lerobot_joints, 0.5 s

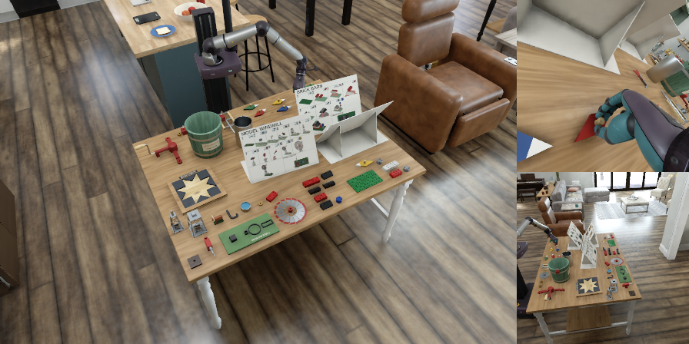R joints -73 73 -2 59 -39 64 125, 350 525 30, 0 0 -100, 87 -50 0, 12, tips 15 34 125, 24 60 126, 6 63 125, -10 40 66, -22 39 59. Torso joints 712. Base. Camera 2346 -329 1556, -67 17 -72, 30 95 -5
{"j1.pos": -73.1, "j2.pos": 72.7, "j3.pos": -2.0, "j4.pos": 59.0, "j5.pos": -39.0, "j6.pos": 63.5, "j7.pos": 125.0, "grip.pos": 13, "thumb_x.pos": 14.8, "thumb_y.pos": 34.1, "thumb_z.pos": 124.7, "index_x.pos": 24.0, "index_y.pos": 60.1, "index_z.pos": 125.6, "middle_x.pos": 5.9, "middle_y.pos": 62.9, "middle_z.pos": 125.3, "ring_x.pos": -10.1, "ring_y.pos": 40.3, "ring_z.pos": 66.4, "little_x.pos": -21.7, "little_y.pos": 39.3, "little_z.pos": 59.2, "t1.pos": 711.6, "forward.pos": 0.0, "left.pos": 0.0, "turn_left.pos": 0.0}

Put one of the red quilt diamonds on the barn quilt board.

{"j1.pos": -73.2, "j2.pos": 73.4, "j3.pos": -2.1, "j4.pos": 58.6, "j5.pos": -39.0, "j6.pos": 63.2, "j7.pos": 125.3, "grip.pos": 4, "thumb_x.pos": 15.2, "thumb_y.pos": 38.4, "thumb_z.pos": 123.9, "index_x.pos": 23.5, "index_y.pos": 55.3, "index_z.pos": 125.2, "middle_x.pos": 5.9, "middle_y.pos": 56.5, "middle_z.pos": 124.9, "ring_x.pos": -10.1, "ring_y.pos": 40.4, "ring_z.pos": 66.6, "little_x.pos": -21.5, "little_y.pos": 39.3, "little_z.pos": 59.2, "t1.pos": 711.5, "forward.pos": 0.0, "left.pos": 0.0, "turn_left.pos": 0.0}
